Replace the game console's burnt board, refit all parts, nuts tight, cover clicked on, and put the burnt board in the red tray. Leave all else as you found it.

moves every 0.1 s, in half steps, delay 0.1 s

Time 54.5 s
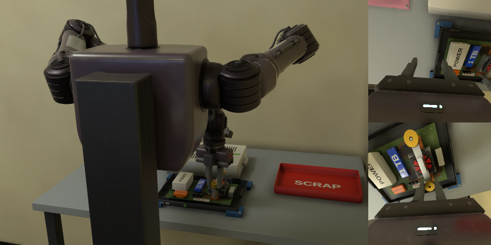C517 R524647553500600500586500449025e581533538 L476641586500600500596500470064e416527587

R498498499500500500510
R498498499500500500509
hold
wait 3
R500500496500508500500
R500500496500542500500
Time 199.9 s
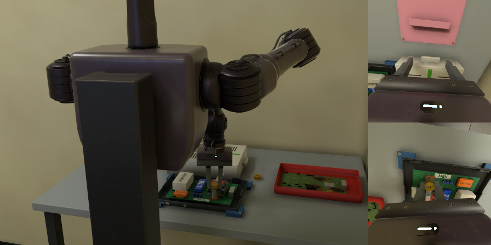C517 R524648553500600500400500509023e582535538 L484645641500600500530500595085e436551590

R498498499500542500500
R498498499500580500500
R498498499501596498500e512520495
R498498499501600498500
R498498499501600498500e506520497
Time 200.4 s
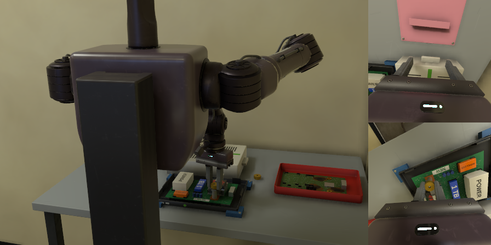C517 R524648553500600500422500563023e583539537 L484645641500600500530500595085e436551590

R498498499500600500500
R498498499500600500500e508514495
R498498499500600500500
R498498499500602500500
R498498499500602500500
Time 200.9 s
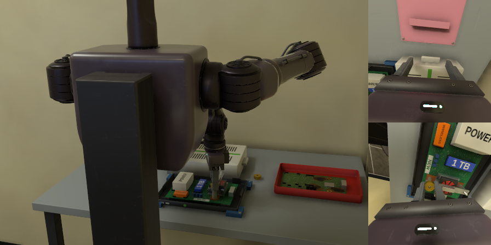C517 R524648553500600500506500600023e586544535 L484645641500600500530500595085e436551590

R498498499498600499500e502516497
R498498499498600499500
R498498499500602500500
R498498499500596500500e502514497
R498498499500562500500
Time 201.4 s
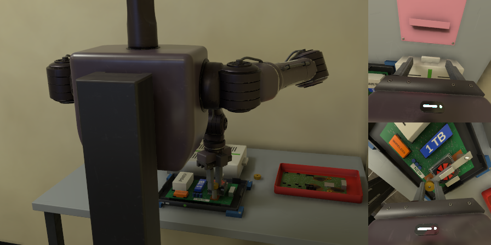C517 R524648553500600500583500556023e588549534 L484645641500600500530500595085e436551590

R498498499500526500500
hold
hold
R499498497500536500500
R499498497500562500500
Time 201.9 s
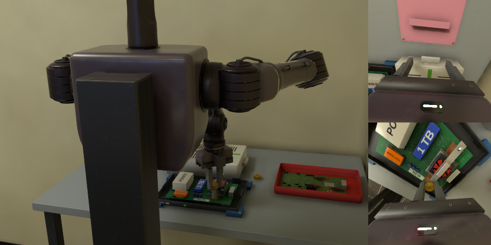C517 R523648553500600500592500539023e588550534 L484645641500600500530500595085e436551590

R499498497500572500500
R499498497500568500514e498506499
R498498499500544500500
R498498499500520500500
hold
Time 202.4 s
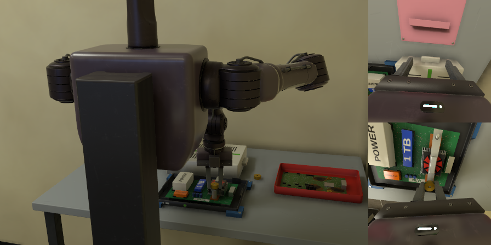C517 R524648553500600500600500492024e588552533 L484645641500600500530500595085e436551590

hold
hold
hold
R499500497
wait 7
R501474498500498500500
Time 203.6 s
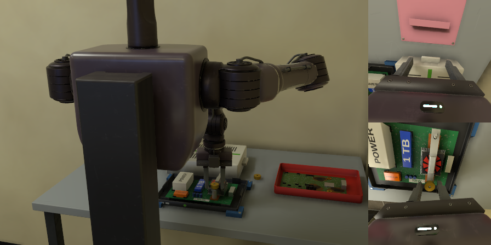C517 R523648553500600500599500489038e588552533 L484645641500600500530500595085e436551590

R505454503500490500500e502460497
R523458520500456500500e501444494
R539476540500420500500e508452486
R548490552500402500500
R552496554500396500500
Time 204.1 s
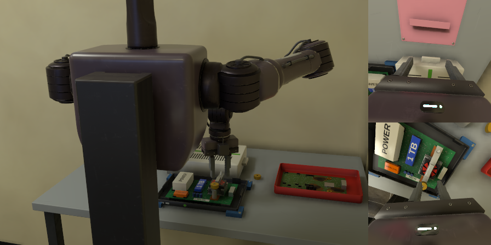C517 R528640558500600500598500521038e590542531 L484645641500600500530500595085e436551590

R552498554500396500500
R551498551500396500500
R549498550500396500500
R550500553503394499500
R551498556503394499500
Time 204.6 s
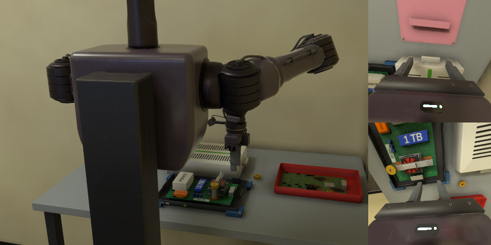C517 R544640575500600499527501596038e591538528 L484645641500600500530500595085e436551590

R552498554500394500500e481478517
R552498554500394500500e476474521
R550498553503394499500e479486520
R546498548503400499500e488508516
R542502543500412500500e493530517
